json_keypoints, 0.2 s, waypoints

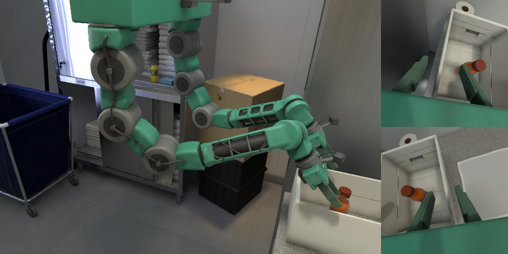R 636 -115 213, 69 0 -72, 1 -100 0, 46. L 643 122 210, 69 1 -72, 1 -100 -1, 72. Base. Camera 452 -875 729, -31 85 -43, 93 36 4
{"right": {"points": [553.7, -115.9, 299.4, 636.3, -82.3, 212.5, 636.7, -148.5, 212.5]}, "left": {"points": [559.9, 121.2, 296.9, 643.0, 76.0, 209.8, 642.5, 168.3, 210.3]}, "base": [0.0, 0.0, 0.000]}

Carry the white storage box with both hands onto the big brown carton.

{"right": {"points": [561.1, -113.4, 296.3, 643.9, -79.6, 209.7, 644.4, -145.8, 209.7]}, "left": {"points": [557.8, 127.7, 295.8, 641.4, 82.1, 209.4, 640.9, 174.5, 209.6]}, "base": [-0.1, -0.1, 0.000]}
